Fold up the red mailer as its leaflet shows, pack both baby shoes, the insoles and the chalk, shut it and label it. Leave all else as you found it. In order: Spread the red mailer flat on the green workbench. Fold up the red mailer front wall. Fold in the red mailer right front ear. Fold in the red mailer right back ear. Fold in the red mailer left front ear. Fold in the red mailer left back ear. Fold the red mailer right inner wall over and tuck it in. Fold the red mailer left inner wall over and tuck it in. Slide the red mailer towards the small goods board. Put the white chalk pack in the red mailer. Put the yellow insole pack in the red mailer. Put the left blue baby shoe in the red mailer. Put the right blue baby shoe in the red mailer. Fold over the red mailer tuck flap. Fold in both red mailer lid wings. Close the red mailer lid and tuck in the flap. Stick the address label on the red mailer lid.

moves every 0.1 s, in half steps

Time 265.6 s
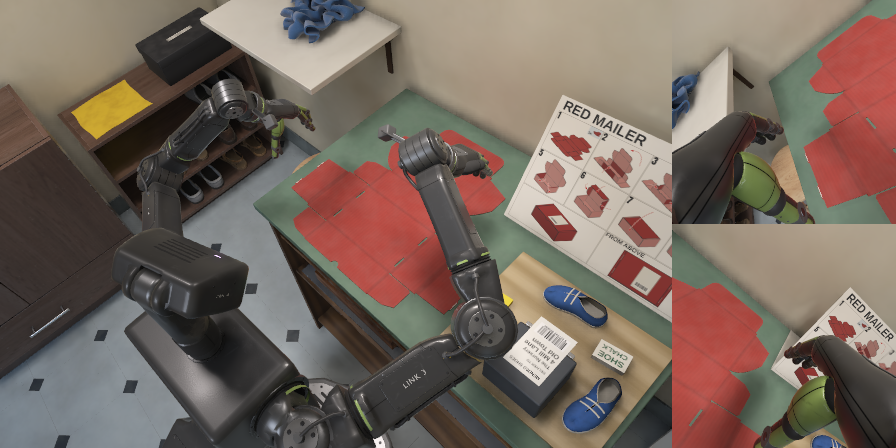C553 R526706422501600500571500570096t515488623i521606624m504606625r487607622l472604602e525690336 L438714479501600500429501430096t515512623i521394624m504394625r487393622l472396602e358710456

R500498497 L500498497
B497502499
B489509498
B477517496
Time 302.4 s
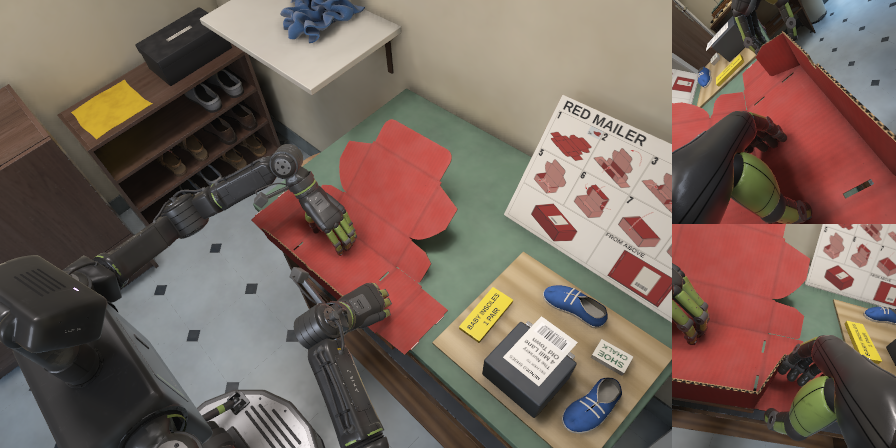C553 R471744380485594530588498548044t515517624i521578625m504576625r488576621l472579609e479718283 L453753430502600499432502573078t517501624i521408625m504408625r488406622l472405607e369729440

R469488542470502489500t500501500r500498500l500498500
R472492534474490490500t500507500i500497500m500498500
R476496527480478492500t501518497i500491499m500496499r500496500l500495500
R481500521483474495500t503530492i500484497m500492498
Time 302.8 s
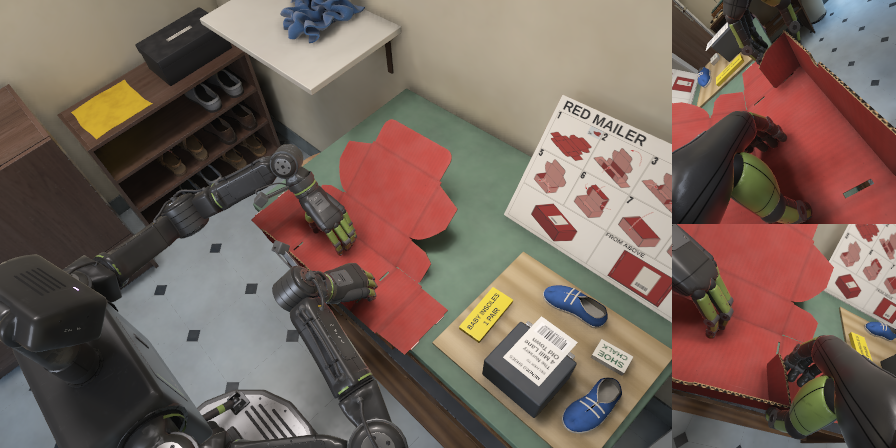C553 R465742387492599511585501553038t514522624i521576625m504574625r488574621l472576609e480714300 L453753430502600499432501573078t517501624i521408625m504408625r488406622l472405607e370729440

R485500516486476495500t504532489i500482496m500492498
R489500512491480495500t503519493i500488497m500495499
R492500512494482495500t505521492i500485496m500493499r500495500l500495500
R492500515496482496500i500487497
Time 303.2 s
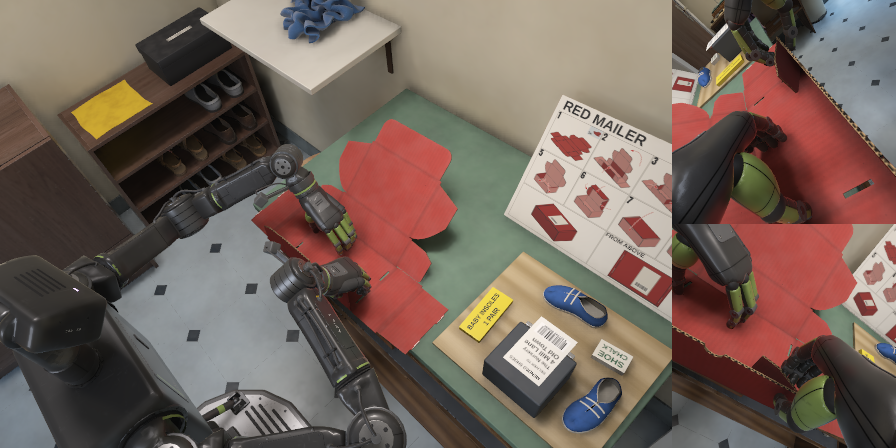C553 R463743388494600502576503565014t513537621i520565623m504567623r488572621l472574609e480713304 L454753430502600500432502573078t517502624i521409625m504409625r488406622l472405607e369729440

R492500515496482496500t506521492i500486496m500493499r500493500l500493500
R492502515497484497500t506523491i500485496m500495499r500494500l500495500
R496502513500486497500t504518493i500488497m500495500r500494500l500494500
R496502513501486499500i500487496m500496500
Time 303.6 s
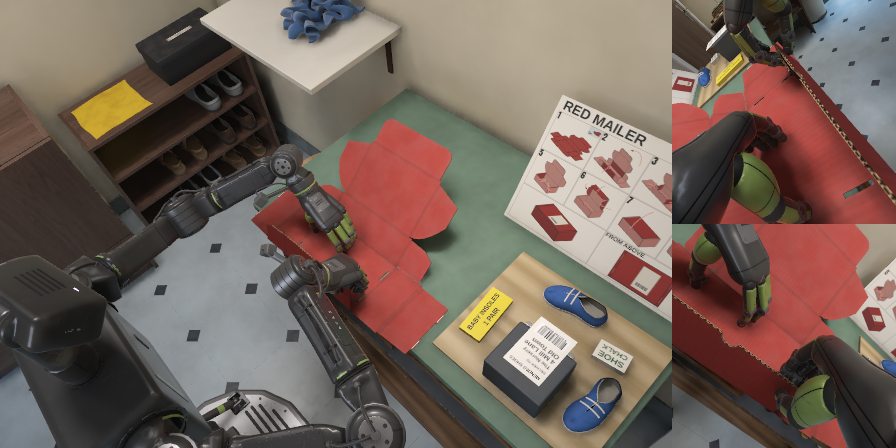C553 R462743389498600498567503574001t514543620i520560623m504559622r488563621l472565610e480712305 L454753430502600499432502573078t517502624i521409625m504409625r488406622l472405607e369729440

R496504513500488500500t505519492i500486495m500496499r500496500l500496500
Rt505519492m501496499r499496500l500496500
R499504507t504514495i500491497m500498500r500498500l500498500
R509504490507500507500t501505498i500497499m500500501r500501500l500501500
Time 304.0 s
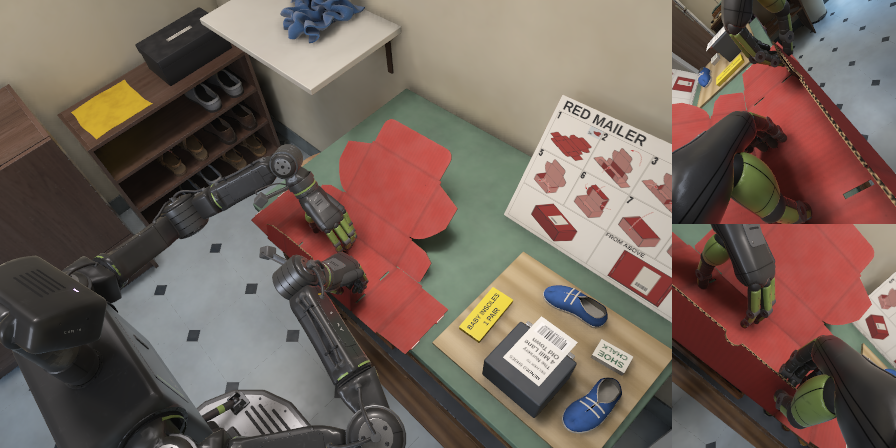C553 R462743389498600497564503577001t514541621i521559624m504556623r487558621l472560610e480713304 L454753430502600500432502573078t516502624i521409625m504409625r488406622l472405607e369729440

R524502471512502511500t500500499i500501500m500501500r501503500l500503500
R531500460512504511500t498497500i500502500m500503500r500505500l500505500e504508422
R526496459513506509500t498500500i500499500m500500499r500501500l500501500
R520494464512508508500t499499500i500501500m500502500r500502500l500502500
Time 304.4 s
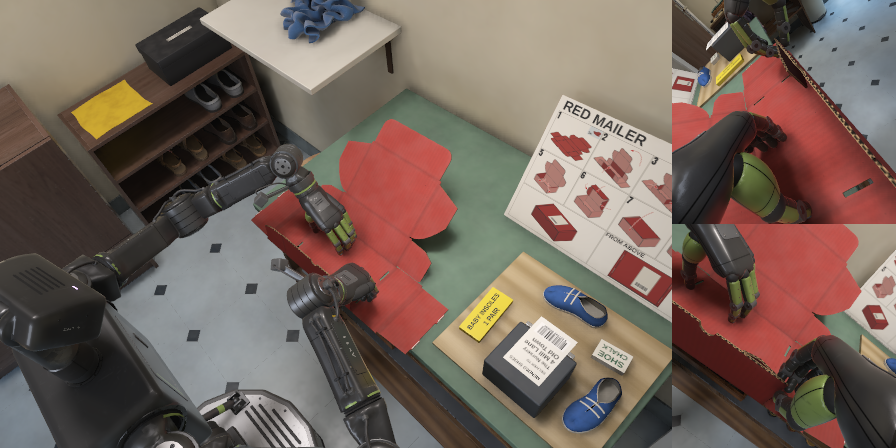C553 R466742384492600506565501576005t514540621i521561624m504558623r488562621l473564610e480714290 L453753430501600500432501573078t517501624i521408625m504408625r488406622l472405607e369728440

R514492470510508509500t500493501i500505500m500506500r500507500l500508500
R512474475510508509500t500489502i500506501m500509502
R515460478510508509500t501487503i500507501m500509502r500506500
R526456489512508511500t501491502m500506502
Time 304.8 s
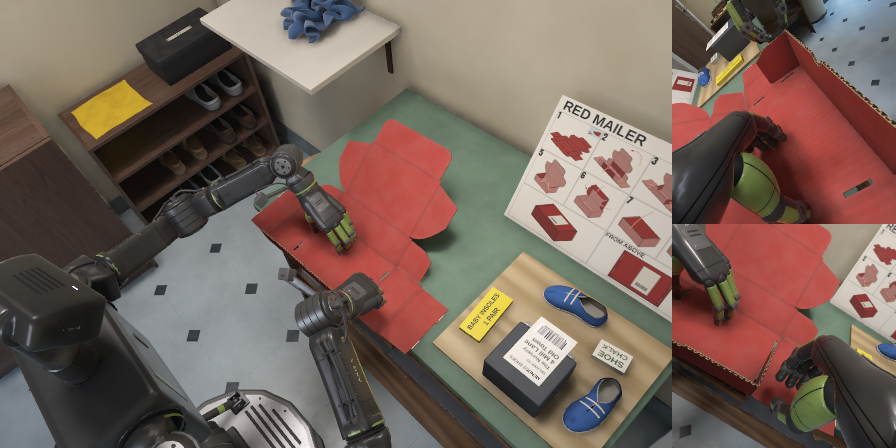C553 R470737377485598516570499571021t514530623i521566625m504566624r488569621l473572610e479714280 L453753430502600500432501573078t517501624i521408625m504408625r488406622l472405607e369729440

R544466499512506511500t501494502i500503501
R567486518513504509500t500497501
R586506533515502508500m500501500
R594514540517502508500t500499500i500501500
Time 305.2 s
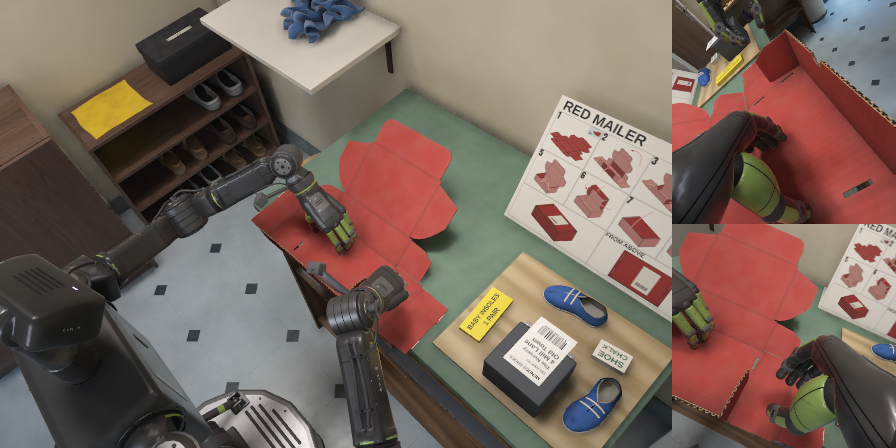C553 R483733380479594526573497569030t515524625i521569626m504569625r488570621l473572610e479715278 L453753430502600500432501573078t517501624i521408625m504408625r488406622l472405607e369729440

R594516540517502508500
R593518544520500505500e502518524
R590518550524498503500e501520525
R587520553528498502500
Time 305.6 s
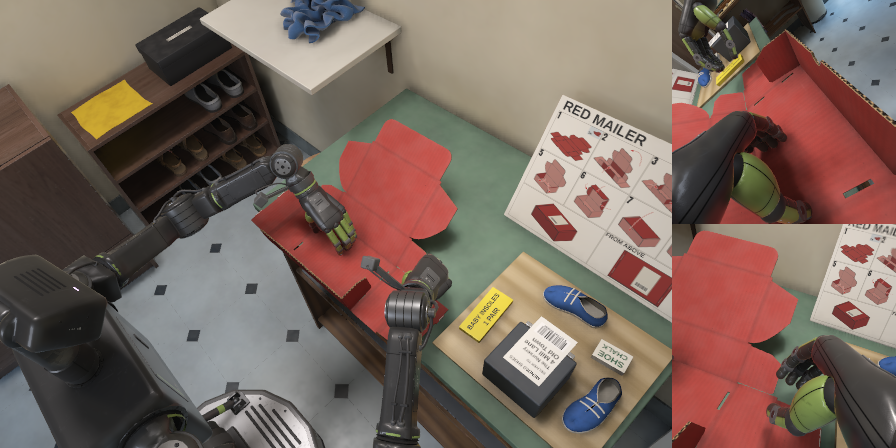C553 R503737390473588540572491568031t515524624i521570625m504570625r488570621l473572610e479719283 L454753430502600500432501573078t517501624i521408625m504408625r488406622l472405607e369729440

R583524554531496499500
R573530550532496497500
R559536545532496494500
R528546534531496490500
